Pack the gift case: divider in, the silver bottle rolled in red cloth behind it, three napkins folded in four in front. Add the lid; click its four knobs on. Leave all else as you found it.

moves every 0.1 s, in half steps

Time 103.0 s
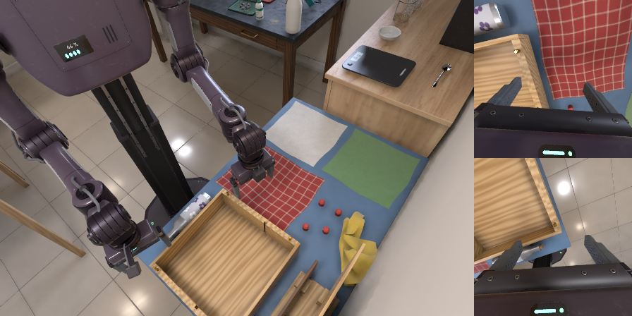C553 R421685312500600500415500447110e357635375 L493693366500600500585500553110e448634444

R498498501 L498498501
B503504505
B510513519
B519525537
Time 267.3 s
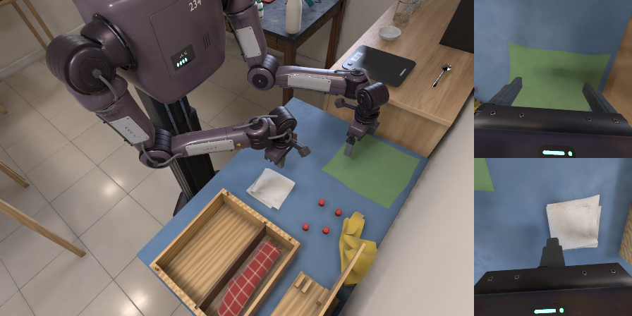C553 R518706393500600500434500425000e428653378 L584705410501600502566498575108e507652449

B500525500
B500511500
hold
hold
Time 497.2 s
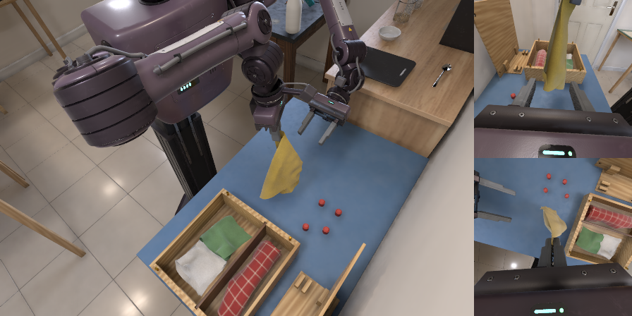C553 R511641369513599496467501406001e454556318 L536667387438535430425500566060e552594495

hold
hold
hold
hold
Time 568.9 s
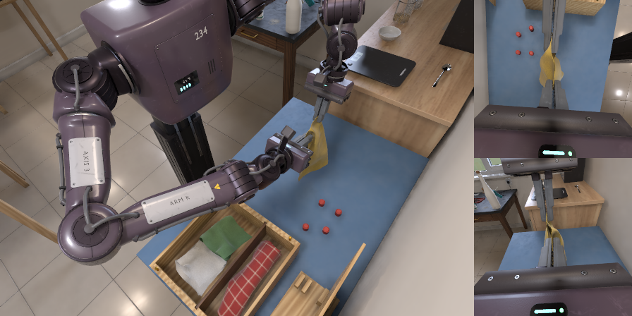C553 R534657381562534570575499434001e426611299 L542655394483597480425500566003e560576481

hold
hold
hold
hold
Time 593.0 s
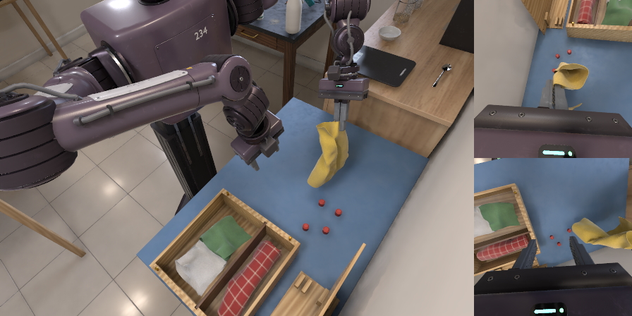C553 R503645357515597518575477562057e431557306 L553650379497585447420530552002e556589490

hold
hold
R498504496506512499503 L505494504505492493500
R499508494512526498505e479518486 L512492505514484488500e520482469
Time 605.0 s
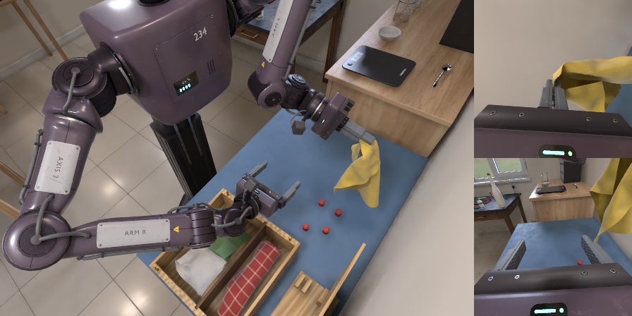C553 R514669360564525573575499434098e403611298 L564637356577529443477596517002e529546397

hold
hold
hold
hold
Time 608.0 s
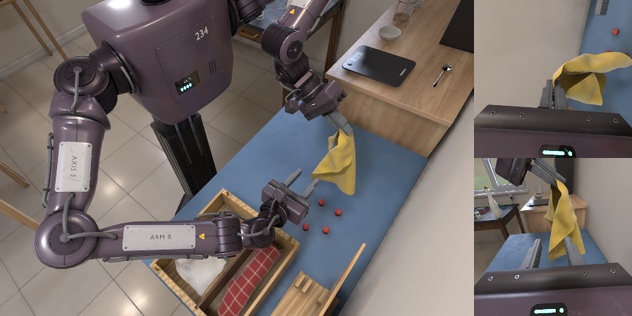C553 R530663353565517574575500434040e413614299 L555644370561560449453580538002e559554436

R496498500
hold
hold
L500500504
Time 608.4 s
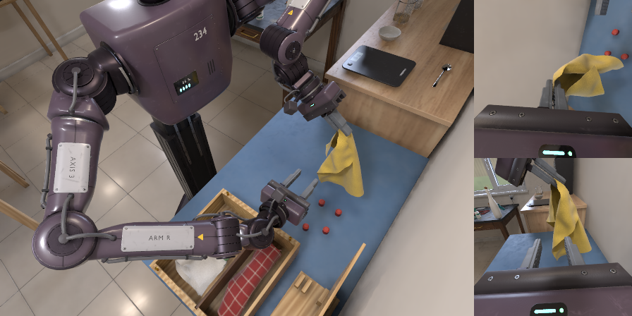C553 R530663353565517574575500434040e413614299 L555644369562560449453580538002e559554436

L500500504e510510515
hold
hold
hold
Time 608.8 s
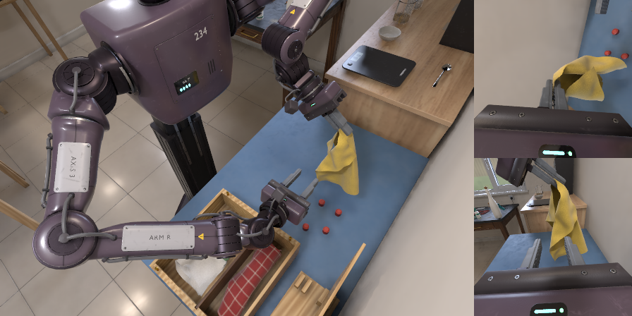C553 R530663353565517574575500434040e413614299 L555644370561560449453580538002e560555437

hold
hold
hold
hold
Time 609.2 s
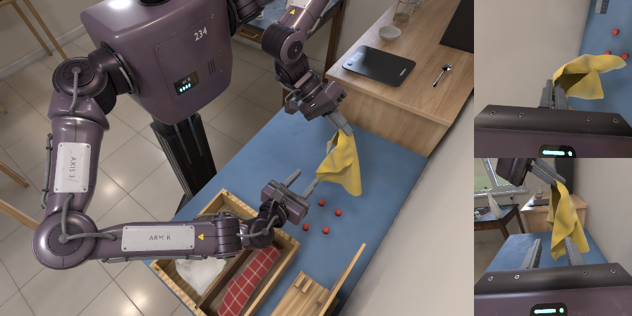C553 R530663353565517574575500434040e413614299 L555644370561560449453580538002e560555437

hold
hold
hold
hold
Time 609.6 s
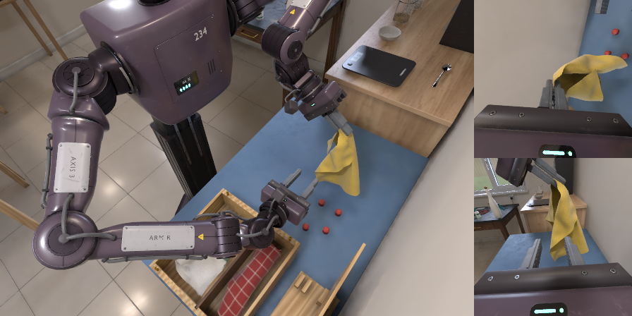C553 R530663353565517574575500434040e413614299 L555644370561560449453580538002e560555437

hold
hold
hold
hold
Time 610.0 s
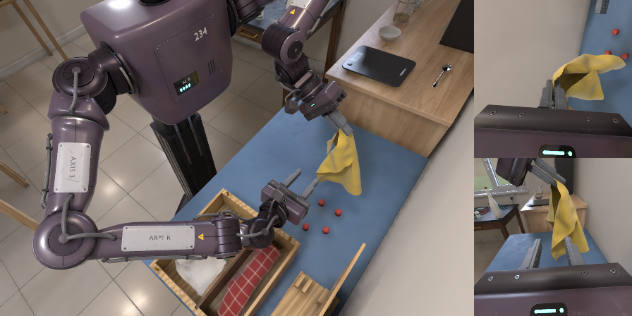C553 R530663353565517574575500434040e413614299 L555644370561560449453580538002e560555437

hold
hold
hold
hold
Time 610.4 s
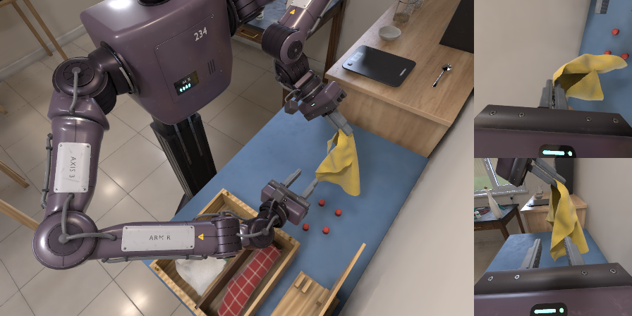C553 R530663353565517574575500434040e413614299 L555644370561560449453580538002e560555437

hold
hold
hold
hold
R499506503496500502500
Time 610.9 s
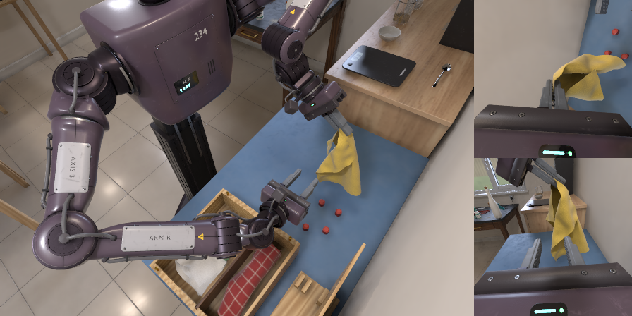C553 R530663353565517574575500434040e413614299 L555644370561560449453580538002e560555437

R500516504494500505500
R502528508488500511500
R501540511482500514497
R502548512480500517497 L499498503
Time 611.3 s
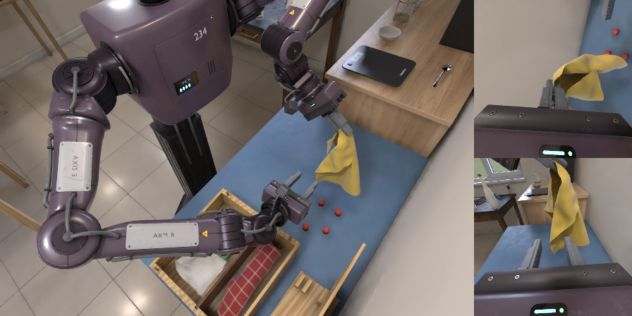C553 R530669354564528572575499434040e416613298 L555644370562560449453580538002e560555437

R502552512479500520500e538484498
R502554512478500518500
R504552512478500518500
R501548511478500518500
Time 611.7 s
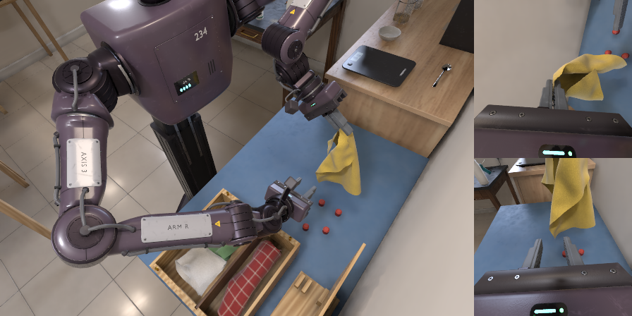C553 R531682357558548566575500434037e424610298 L556644370562560449453580538002e560555437

R500542509480500517500
R498530505486500512500
R499518503490500507500
R499508503
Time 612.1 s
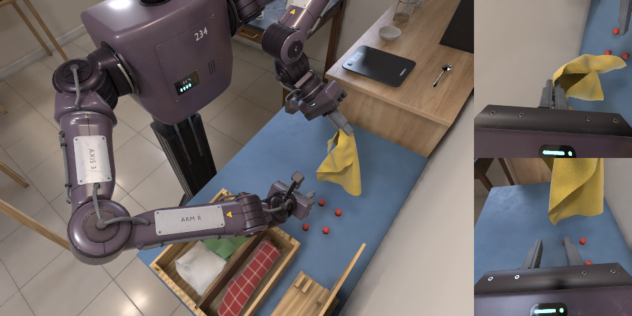C553 R532689358553561559575499434037e430609299 L556644370562560449453580538002e560555437

hold
hold
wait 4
R496500500
hold
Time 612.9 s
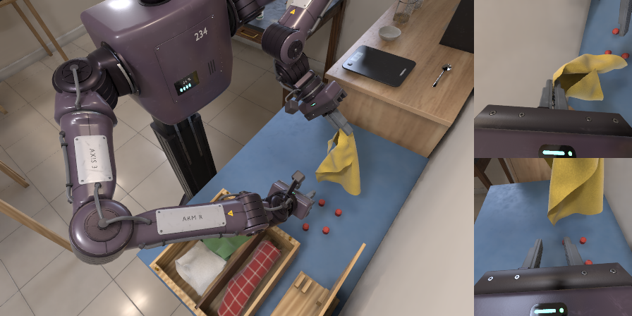C553 R532689358553561559575499434037e430609299 L556644370562560449453580538002e560555437

R498498501
hold
R501498502
R506502508
R518508518500500500505
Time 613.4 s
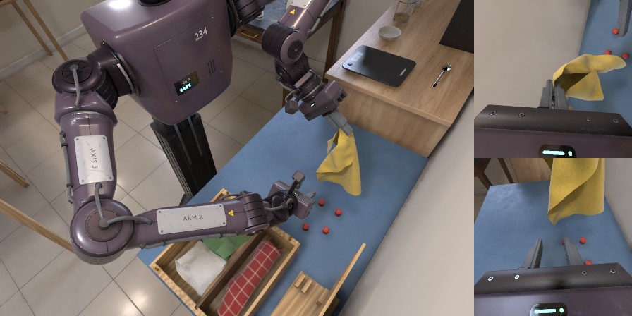C553 R533689358553561559575499434037e431610300 L556644370562560449453580538002e560555437

R536516531498500501500
R548522540496500502507e562516528
R547526543e561518531
R540528538e551522532 L496500502
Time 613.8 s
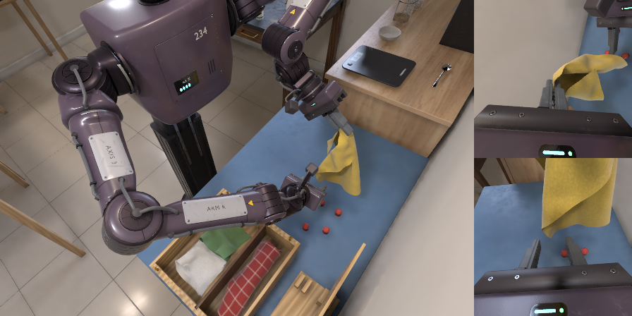C553 R542694366552562559575499434044e442613305 L556644370562560450453580538002e560555437

R529528530500502500500
R522526525
R518526522
R517524520
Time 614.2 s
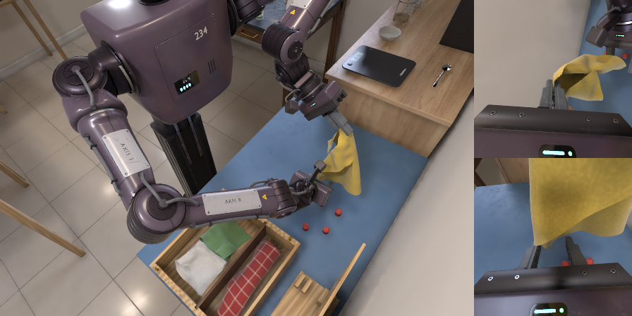C553 R549701372552562558575500434044e449618311 L556644370562560449453580538002e560555437

R513518516
R507510510
R502504504
hold
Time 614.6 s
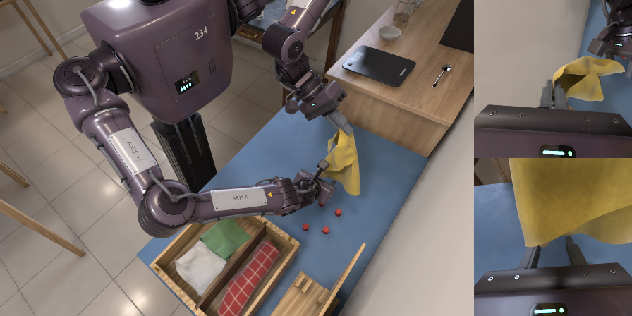C553 R551704375552562558575500434044e452621314 L556644370562560449453580538002e560555437

hold
R497498499500500500460
R497498499500500500460
R498498501500500500460
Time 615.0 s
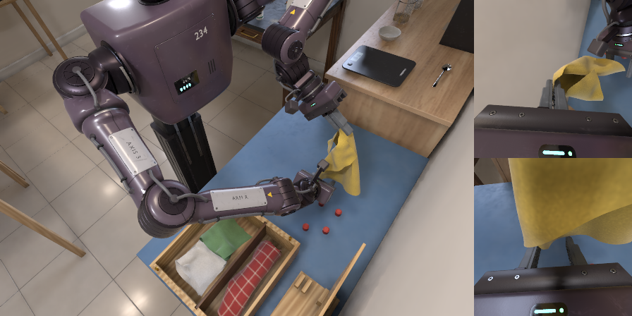C553 R551704375552562558575500434044e452621314 L556644370562560449453580538002e560555437

hold
hold
R496498500500500500464
hold
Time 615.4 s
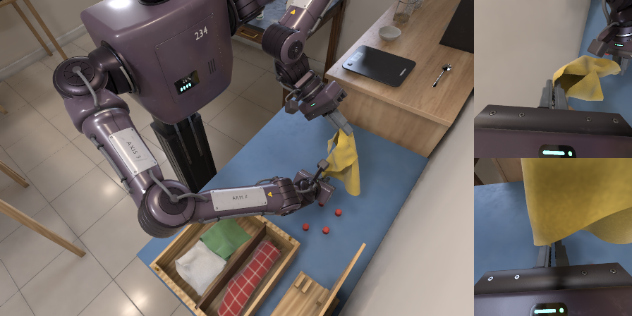C553 R551704375552562558575500434002e452621314 L556644370562560449453580538002e560555437

hold
hold
hold
hold
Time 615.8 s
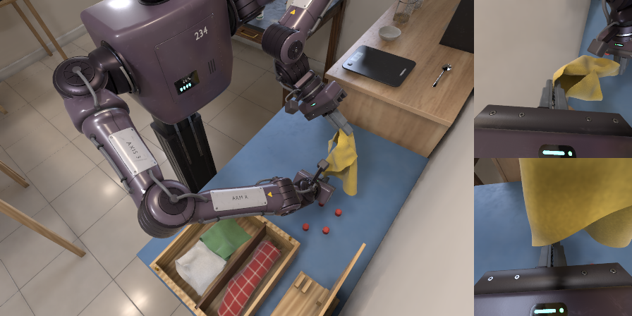C553 R551704375552562558575500434001e452621314 L556644370562560449453580538002e560555437

hold
hold
hold
hold
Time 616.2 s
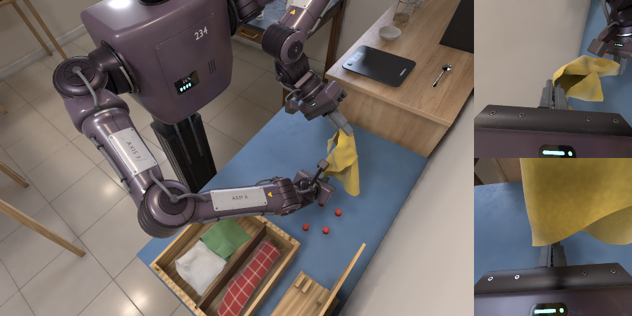C553 R551704375552562558575500434001e452621314 L556644370562560449453580538002e560555437

hold
hold
hold
hold
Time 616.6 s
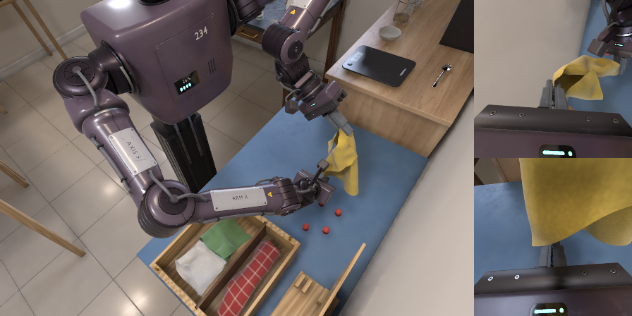C553 R551704375552562558575500434001e452621314 L556644370562560449453580538002e560555437

hold
hold
R489488497498500501500 L487502498500504504500e534560543
R481478494 L489504501500506509500e553614588
R480474492496500502500 L493506504500508509500e542632593
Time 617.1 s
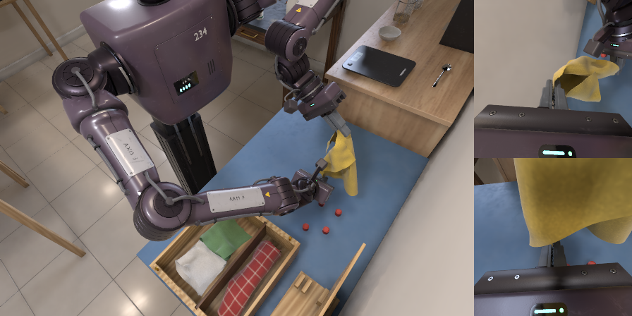C553 R549702374552563558575499433001e450619312 L554645370558563448451578540002e566567446

R478474493 L498504505499508507500e522628590
R477474491497500504500 L501504506499506507500e506614585
R475476491 L498504505499506507500e490598575
R475472491496498502500 L499504507500506509500e482582568
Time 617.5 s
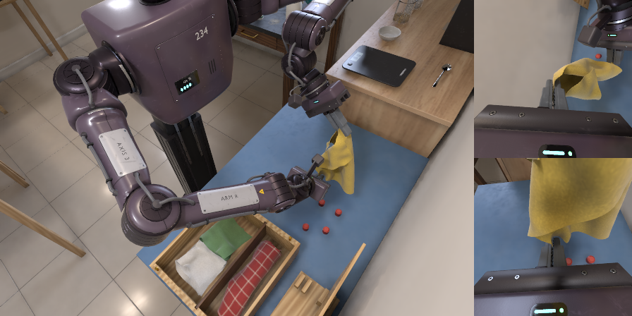C553 R545696372550566556575500433001e447615308 L555646371551566446449575542002e568592463

R472468490496498502500e486472482 L497506508500506509500e475566565
R469466489497500504500 L498506510500508509500e472544562
R468466490497500504500 L498506510501510511500e472516560
R465460489496500505500 L496508509500512513500e472494562
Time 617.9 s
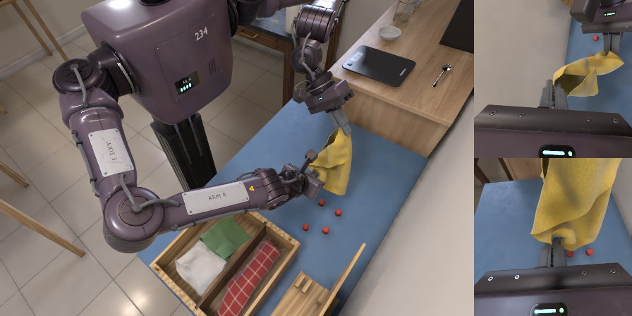C553 R539690370549568555575500434001e442609303 L556648373544570444446571545002e562602478

R460446487492500506500 L491512514499514519500
R453438488491498509500 L488518520500516525500
R454434495489498510500 L484520526499516528500
R458436497488500511500 L482520530498514530500
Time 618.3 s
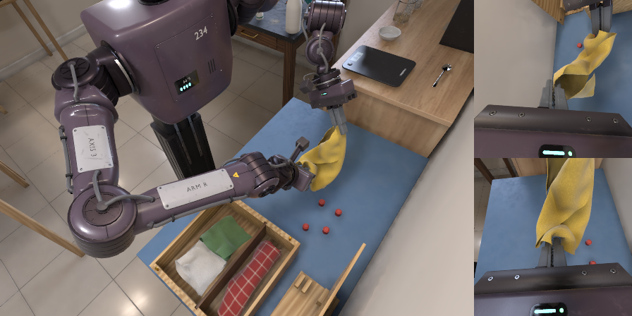C553 R529676367544575550575500434001e436598299 L554652378524576440440560552002e554592493

R461438498488500511500e492442493 L482522530499514532500e479472525
R463438499488500511500 L483524527499514532500e475472526
R468440499487500514500 L483524524499512532500
R473442501487500514500 L486522521499510532500
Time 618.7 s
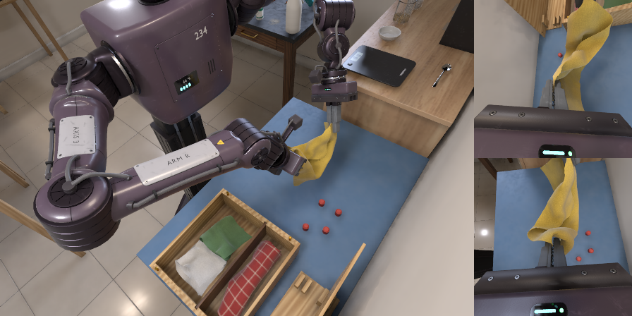C553 R522663367538583542575500434001e434585298 L551657383499578438432545558002e547585500

R479448502486500512500 L485526519501510531500
R483450502484498513500 L488526515501508531500
R485450501485498515500 L489524513501508531500
R488456502488500511500 L489520510501506527500
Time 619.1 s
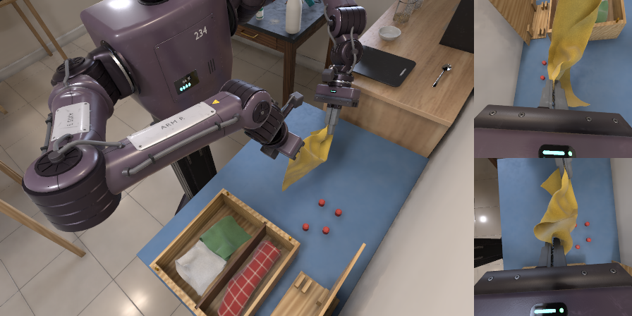C553 R518651367529590532575500434001e438574301 L549663387475575439428528563002e548585499

R490470503490500507500 L490514507501504520500
R491484500496500505500 L493506504501502511500
R494492501
R496496500500500500500
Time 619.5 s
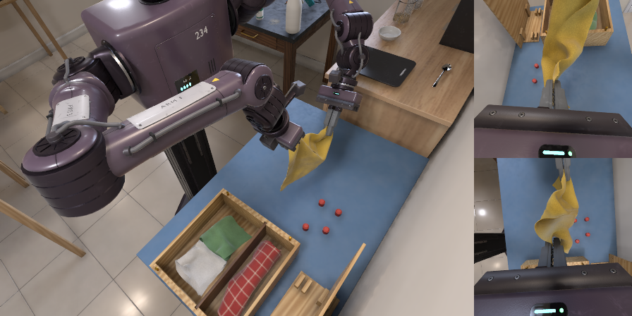C553 R517647367525593528575500434001e440570303 L548666388467573440426520565002e549587498

hold
hold
hold
hold
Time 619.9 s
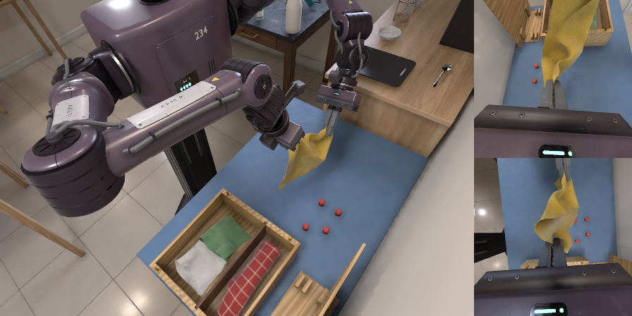C553 R517647367525593528575500434001e440570303 L548666388467573440427520565002e549587498

L496498500
hold
hold
hold
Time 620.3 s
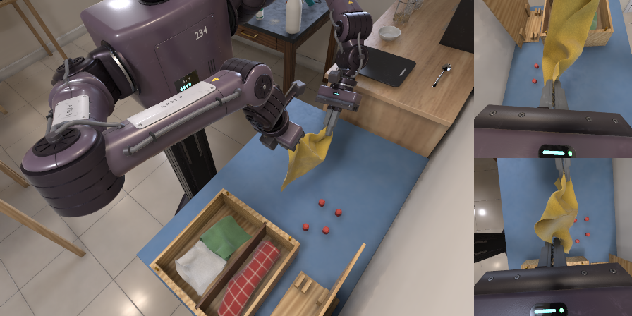C553 R517647367525593528575500434001e440570303 L548665388467573440427520565002e549587498

hold
hold
hold
hold
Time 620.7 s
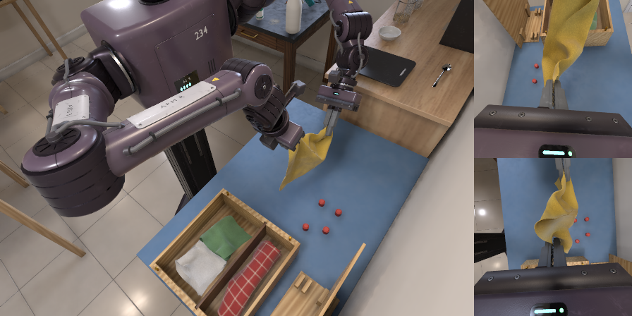C553 R517647367525593528575500434001e440570303 L548665388467573440427520565002e549587498

hold
hold
L497498499500500500528
hold
hold
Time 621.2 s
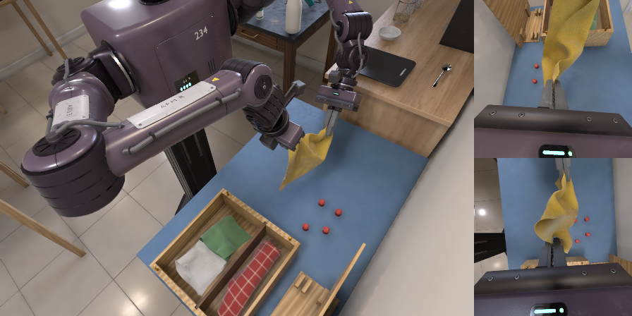C553 R517647367525593528575500434001e440570303 L548665388467573440426520565002e549587498

hold
hold
hold
hold
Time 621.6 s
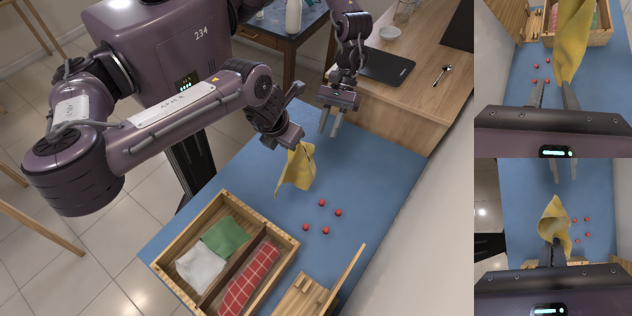C553 R517647367525593528575500434001e440570303 L548665388467573440426520565030e549587498

hold
L496500502
L495500503499500503500
R496496500498500501500 L495502503497500504503
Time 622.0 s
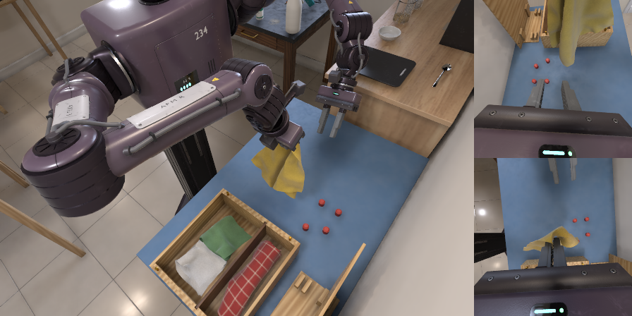C553 R517647367525593528575500434001e440570303 L548666388466572440426520565030e549587498

R496492500496500502500 L493504504497502506500
R496490500497500504500 L491506505495502512504
R496488500497500504500 L488508504494502514500
R496488500495500503500 L488508504493502513506
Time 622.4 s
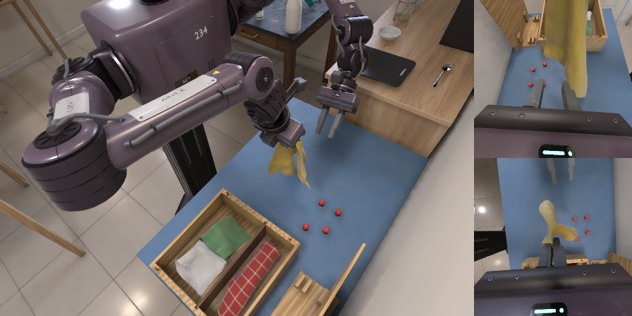C553 R516645367523594526575500434001e441568305 L546667389460567437426516565034e549587498

R496488500495500503500 L488508504491500514500
R496488500497500504500 L488508506492500515500
R493488499497500504500 L489508506494502514500
R494488501495500503500 L489508506494502514504
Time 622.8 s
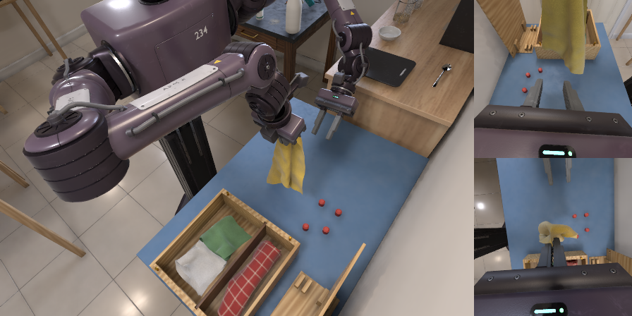C553 R516643367520595523575500434001e443566306 L545669390452559434425512565036e550588497

R496490500495500503500 L489508506492502515500
R496488500497500504500 L489506506491502514500
R496488500497500504500 L489508506493500513500
R493488499496500505500 L489508506494500514503
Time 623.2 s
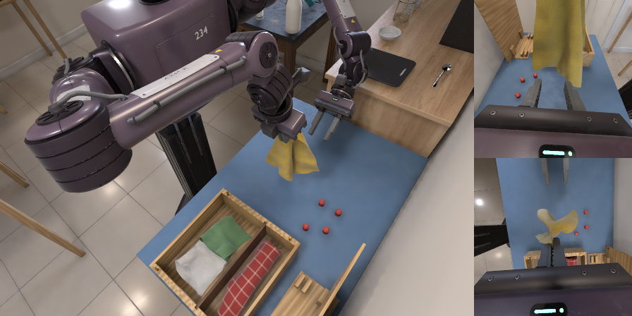C553 R516641367518596521575500434001e445563308 L543671391446550432424507565040e551590496

R493488499495500503500 L489506506494502514500
R496488500496500502500 L489506506493502513500
R496490500497500504500 L489506506493502513500
R496490500497500504500 L491506505493502513500
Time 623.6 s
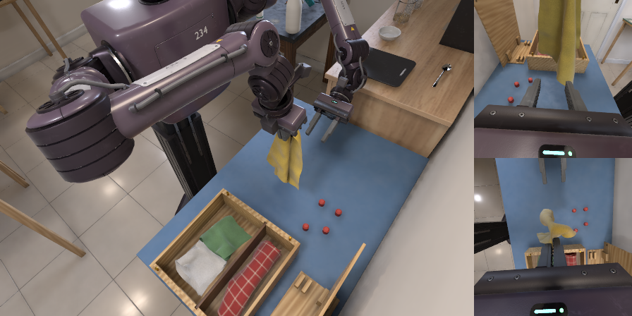C553 R515638367515597517575500434001e446561310 L541673392440539430425502566043e552593495

R496492500496500502500 L493504504494500510500
R496494500 L495502503497500506500
L494500501
hold
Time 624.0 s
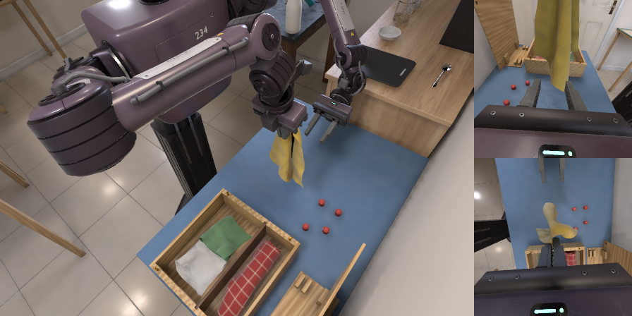C553 R515637367514598516575500434001e446560311 L541674393438534429425500566043e552595494

hold
hold
hold
hold
